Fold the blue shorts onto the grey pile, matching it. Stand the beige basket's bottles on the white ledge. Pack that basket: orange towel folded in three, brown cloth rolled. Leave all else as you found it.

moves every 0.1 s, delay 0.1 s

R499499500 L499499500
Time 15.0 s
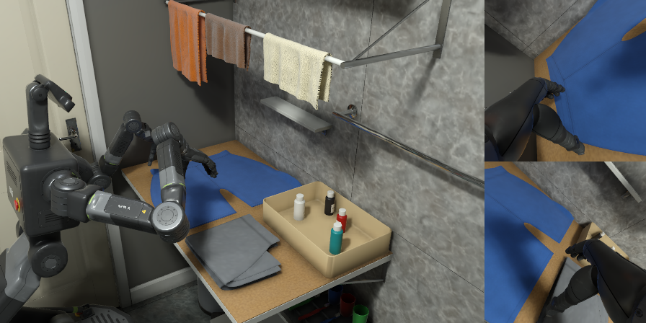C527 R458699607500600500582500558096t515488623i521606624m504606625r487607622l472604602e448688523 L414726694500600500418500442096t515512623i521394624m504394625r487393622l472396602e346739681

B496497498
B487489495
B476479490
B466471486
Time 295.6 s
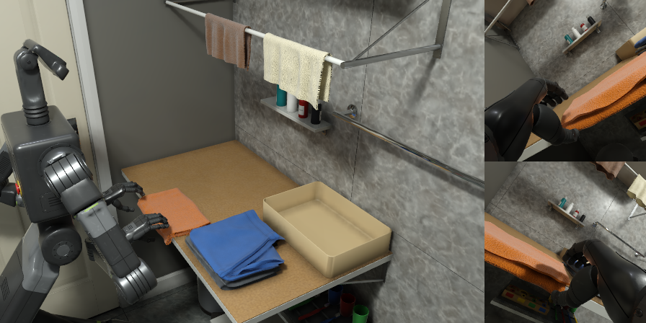C527 R423743590563561549553421531064t515507624i521586625m504587625r487587621l472589609e425717497 L396743637568561540447579469064t515493625i521414626m504413625r488413622l473411609e276710613

R502508506501500498500 L506508500501500498500l500499500
R504510504501500498500 L506509501
R506511504 L506511502l500500501
R506511504 L507512503
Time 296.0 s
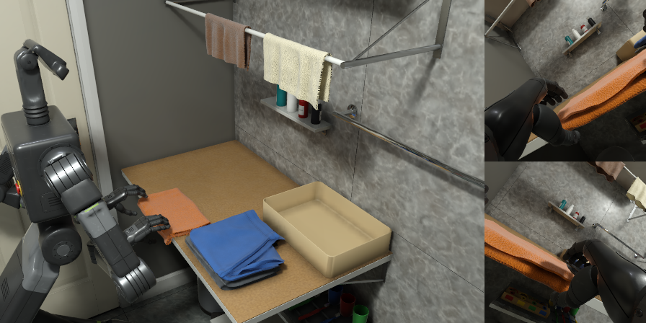C527 R424747592564558549551419530066t515507624i521587625m504588625r487587621l472589609e424718499 L398746637570559541449581470066t515494625i521413626m504413625r488412622l472410609e278712615

R508510504 L508510504
R509507505 L509507505500500500500
R511504506 L511505506
R512502507e507498505 L513502507e509507499
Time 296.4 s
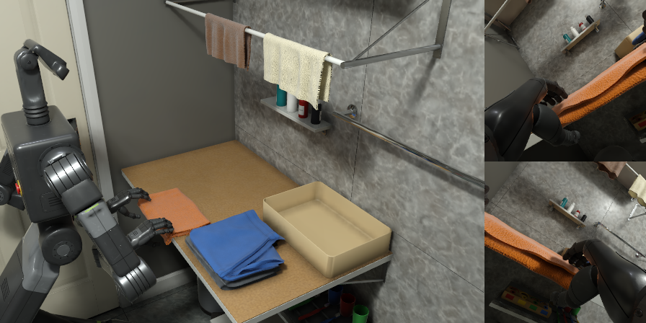C527 R427751594565558550550419529066t515507624i521587625m504588625r487587621l472589609e424718500 L401751639570559541449581470066t515494625i521413626m504413625r488412622l473413610e282714616

R513501507 L512500508e509506498
R512499506 L511498507e507505499
R509495505 L509495505e505503499
R506492503 L506492503e502501497
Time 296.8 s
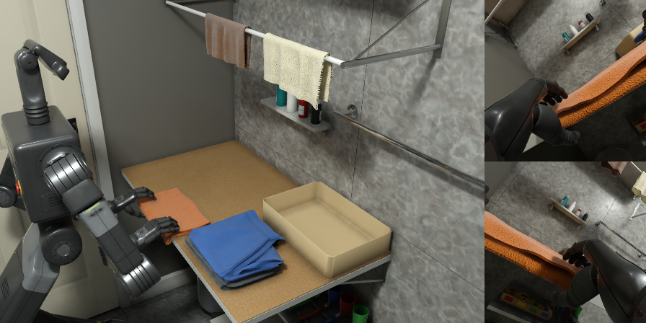C527 R432751597565558550550419529066t515507624i521587625m504588625r487587621l472589609e427717502 L405751642570559541449581470066t515494625i521413626m504413625r488412622l473413610e286717616

R503491502 L503491502e500500496
R502491501 L501491501e498499496
R501490501 L501490500e498499495
R501491501 L501491500e498499496
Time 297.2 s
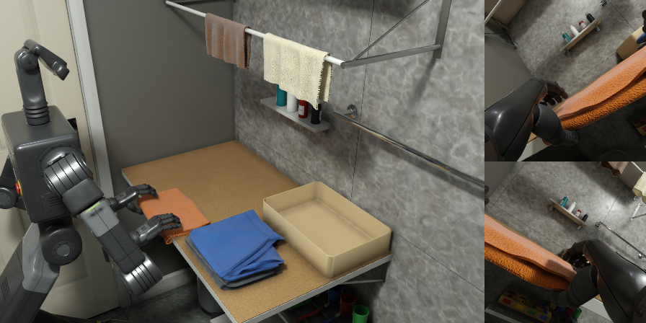C527 R433748598564558549551419529066t515507624i521587625m504588625r487587621l472589609e428716502 L407748643570559541449581470066t515494625i521413626m504413625r488412622l473413610e286717615

R501496500 Le499499498
hold
hold
hold
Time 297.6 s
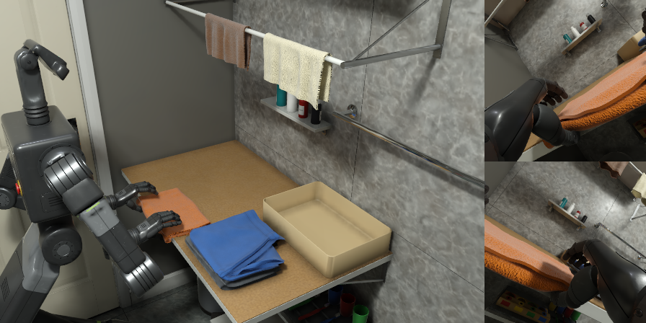C527 R433746598565558550551419529066t515507624i521587625m504588625r487587621l472589609e429716501 L407746642570559541449581470066t515494625i521413626m504413625r488412622l473413610e285717614

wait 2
R499499500t500507500i500494500m500495500r500495500l500496500 L500499500t500497500i500503500m500505500r500505500l500501499
R498499499 L499499499l500501499
R498499499m500495500r500495500l500496500 L498499499t500497500i500503500m500505500r500505500l499501499
R498499499t500505500i500495500m500495500r500495500l500496500 L498499499t500497500i500503500m500505500r500505500l499498499
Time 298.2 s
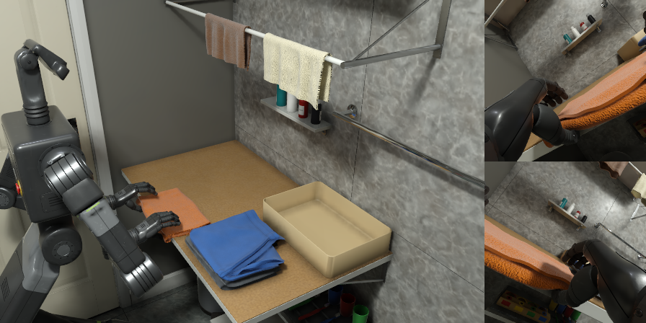C527 R432746597564558550551419529056t515512624i521582625m504583625r487583621l473585609e429716501 L406746642570559541449581470061t515492625i521415626m504417625r488416622l474416611e285717614

R498499499t500504500i500495500m500495500r500495500l500495500 L498499499t500497500i500504500m500505500r500505500
R499499499t500504500i500495500m500495500r500495500 L499499499t500497500m500505500r500505500l499497498
R499499499t500504500i500495500m500495500r500495500l500496500 L499499499t500496500i500504500m500505500r500505500l499492498
Rt500504500i500495500m500495500r500495500l500496500 L499499499t500496500i500505500m500505500r500505500
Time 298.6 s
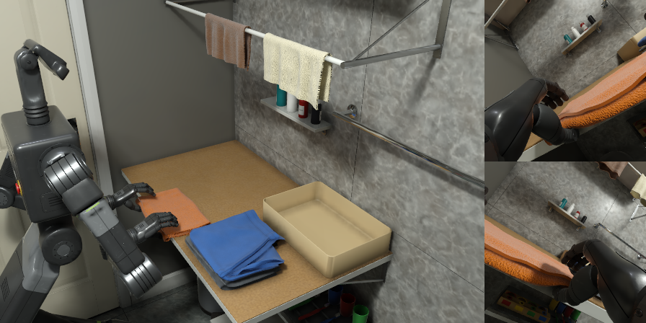C527 R431745597564558550551419529046t515516624i521576625m504578625r487578621l473580609e428716501 L405745642570559541449581470053t515489625i521419626m504422625r488422622l473417611e284716614

R499499499t500504500i500495500m500495500r500495500l500495500 L499499499t500496500i500506500m500505500r500505500
Rt500504500i500495500m500495500r500495500l500496500 Lt500496500i500506500m500505500r500505500
Rt500504500i500495500m500495500r500496500l500496500 L500499500t500495500i500506500m500505500r500505500
R500500500t500504500i500495500m500495500r500496500l500495500 L499499500t500495500i500507500m500505500r500505500
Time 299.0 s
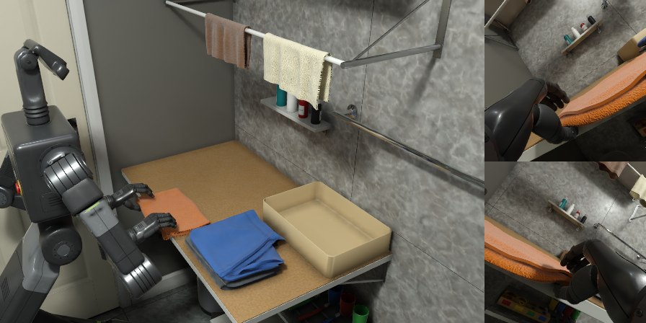C527 R431745597564558550551419529035t515521624i521570625m504572625r487571621l472575609e428716501 L405745641570559541449581470042t515485625i521426626m504429625r488428622l472410609e284716614

Rt500504500i500495500m500495500r500496500l500495500 Lt500495500i500507500m500505500r500505500
R500499500t500504500i500495500m500495500r500496500l500495500 L500500500t500495500i500507500m500505500r500505500
R500499500t500504500i500495500m500495500r500496500l500495500 Lt500495500i500507500m500505500r500505500
Rt500505500i500495500m500495500r500496500l500495500 Lt500495500i500507500m500505500r500505500
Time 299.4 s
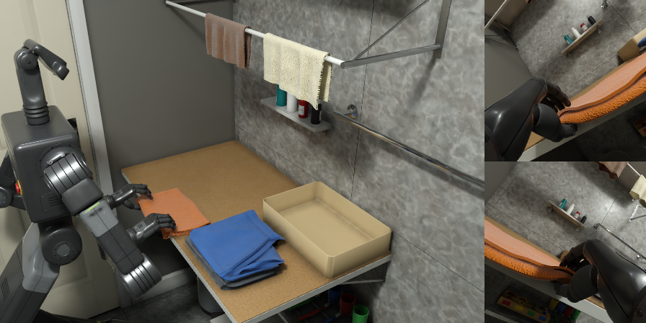C527 R431745596564558550551419529025t516525624i521564625m504565625r488567621l472569609e428716501 L404745641570559541449581470029t515479625i521434626m504435625r488434622l472410609e283715614

Rt499505500i500495500m500495500r500496500l500495500 Lt500494500i500507500m500505500r500505500
Rt499505500i500495500m500495500r500496500l500495500 Lt500494499i500507499m500505500r500505500
Rt500505500i500495500m500495500r500496500l500494500 Lt500494499i500508499m500505500r500505500
Rt500506500i500494500m500495500r500496500l500494500 Lt500494500i500508500m500505500r500505500
